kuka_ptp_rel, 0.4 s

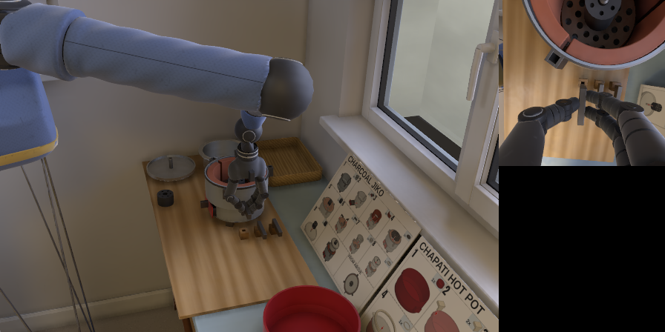R joints 81 44 -112 108 -60 -14 165, 656 -229 908, 2 7 -100, 97 -25 0, 6, tips 0 -14 176, 15 14 178, -15 14 178. Torso joints 926. Camera -96 -1410 1847, 47 73 -50, 84 -54 1

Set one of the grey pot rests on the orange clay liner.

PTP_REL {A1 7.84, A2 0.00, A3 0.22, A4 4.77, A5 -4.47, A6 6.22, A7 -17.83}
GRIP(0.0)
SET_torso({t1 -2.7})
